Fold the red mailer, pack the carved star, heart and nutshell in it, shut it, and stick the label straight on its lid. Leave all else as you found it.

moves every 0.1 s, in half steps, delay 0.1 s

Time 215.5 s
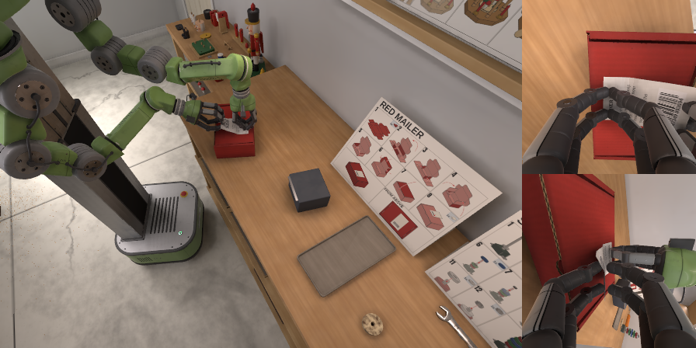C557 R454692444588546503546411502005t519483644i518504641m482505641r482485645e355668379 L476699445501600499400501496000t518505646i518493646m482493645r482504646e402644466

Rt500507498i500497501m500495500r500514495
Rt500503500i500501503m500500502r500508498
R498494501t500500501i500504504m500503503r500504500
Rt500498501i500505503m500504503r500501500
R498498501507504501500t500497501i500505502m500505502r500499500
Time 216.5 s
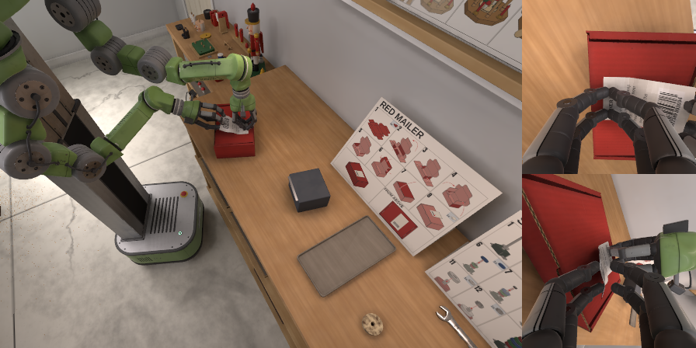C557 R453691443588546503546414477013t518480646i518510645m482511645r482484646e355669378 L476699445501600499400501496000t518505646i518493646m482493645r482504646e402644466

R495498503526514501500i500502501m500502501
Rt500501500r500498500
hold
R497498502503500501500i500501500m500501500
hold
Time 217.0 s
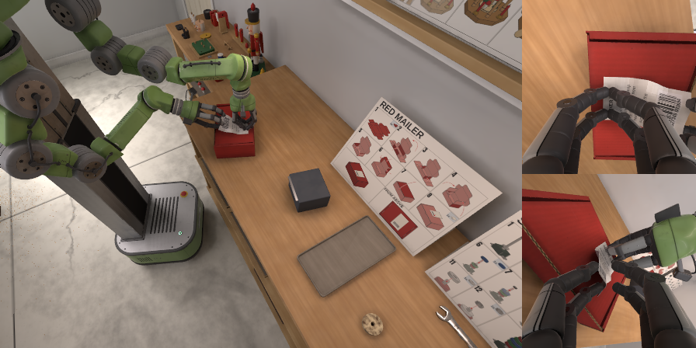C557 R452691443589546503544419461017t518478647i518512646m482512646r482482647e355669378 L476699445501600499400501496000t518505646i518494646m482493645r482504646e402644466

Rt501503499r500501499
hold
Rt500499499i500510500m500509500r500496500
Rt500497500
hold
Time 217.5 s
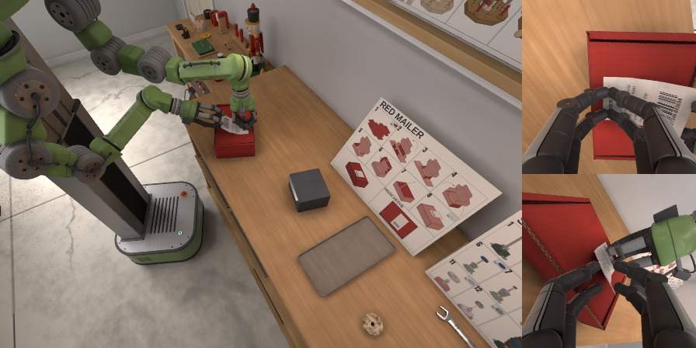C557 R451690444589546504544419461021t518480646i518517646m482517646r482481646e355669378 L476699445502600499400502496000t518505646i518493646m482493645r482504646e402644466

R504502500494496501500
R504502500484492500500
R504502500477488499500
R503502501472486500500
R503502501472484500500
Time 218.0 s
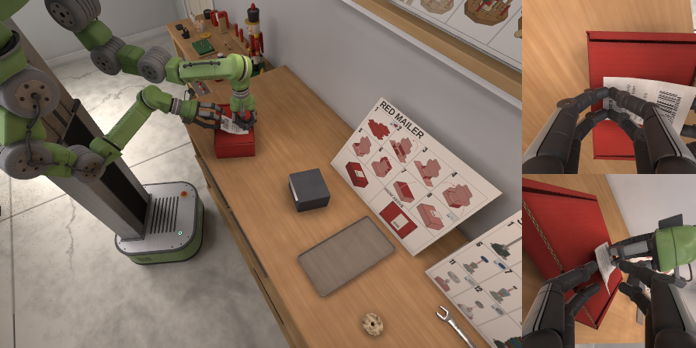C557 R451690444588547503546415475028t519478646i518522646m482522646r482478647e355669378 L476699445502600499400502496000t518505646i518493646m482493645r482504646e402644466

R504502500472484500500
R504502500471486498500
R503502501471486498500
R503502501472486500500
R503502501472486500500
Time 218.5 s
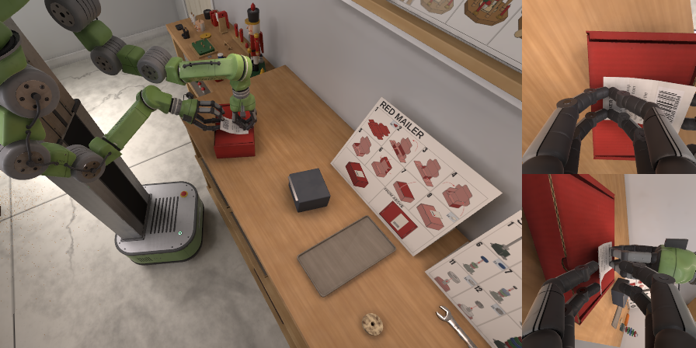C557 R451690444589546503546411505028t519478646i518522646m482522646r482478647e355668377 L476699445502600499400502496000t518505646i518493646m482493645r482504646e402644466

R504502500472484500500
R504502500472484500500
R503502501472486500500
R503502501472486500500
R504502500479488500500
